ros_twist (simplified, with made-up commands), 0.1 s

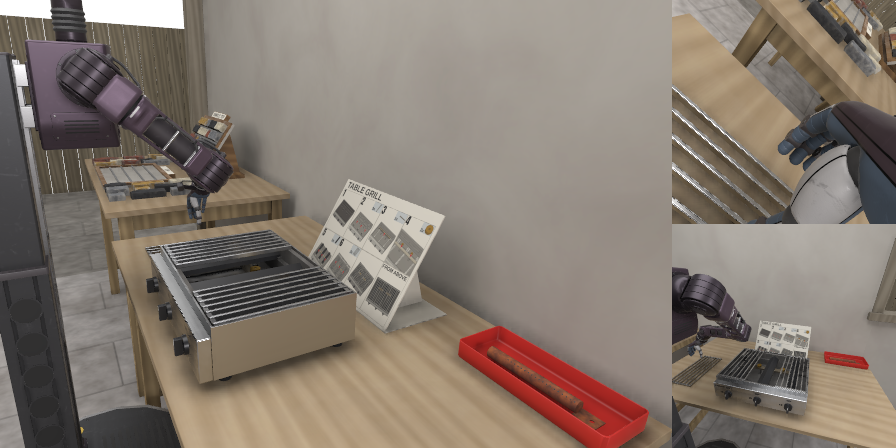R 343 208 88, 0 0 -100, -5 100 0, 56, tips 13 5 105, 17 74 105, 3 73 105, -10 74 102, -23 75 92. Base. Camera 2 -1234 537, 49 82 -31, 86 -51 3

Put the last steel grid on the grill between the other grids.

twist: {linear: {x: 0.004, y: 0.002, z: -0.205}, angular: {x: 0.00, y: 0.00, z: 0.00}}
gripper: {position: 0.056}
thumb: {thumb_x: 0.000, thumb_y: 0.000, thumb_z: 0.000}
index: {index_x: 0.000, index_y: 0.000, index_z: 0.000}
middle: {middle_x: 0.000, middle_y: 0.000, middle_z: 0.000}
ring: {ring_x: 0.000, ring_y: 0.000, ring_z: 0.000}
little: {little_x: 0.000, little_y: 0.000, little_z: 0.000}
cmd_vel: {linear: {x: 0.000, y: 0.000}, angular: {z: 0.00}}
